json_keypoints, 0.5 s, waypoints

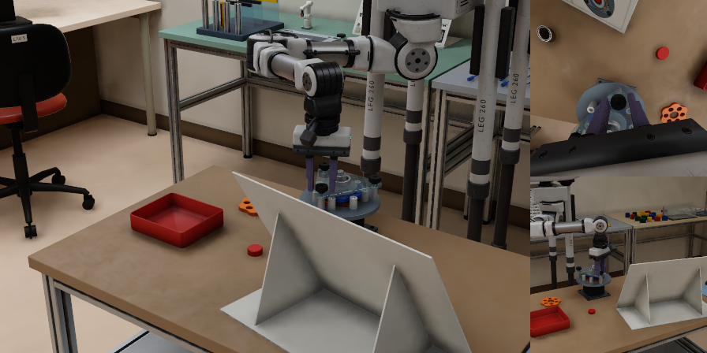R 722 34 922, 0 0 -100, 42 -91 0, 32. Base. Camera 2000 778 1591, -75 -52 -40, -56 83 -1
{"arm": {"points": [722.1, 33.6, 1042.5, 710.6, 57.1, 922.5, 732.6, 10.1, 922.4]}, "base": [0.0, 0.0, 0.000]}

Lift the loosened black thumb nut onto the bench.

{"arm": {"points": [721.8, 33.5, 1043.7, 739.3, 52.7, 923.7, 703.6, 14.9, 923.7]}, "base": [-0.1, -0.1, 0.000]}
